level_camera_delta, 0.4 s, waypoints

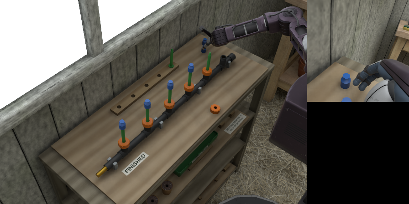R 248 1021 1283, -40 87 29, 57 -1 82, 45, tips 12 11 104, 20 68 105, 6 68 105, -8 34 55, -18 32 50. Base. Camera 1960, 0 74 67, 100 -1 0

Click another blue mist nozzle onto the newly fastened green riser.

R498493503492452482500t500500500i500501500m500500500r500500500l500500500
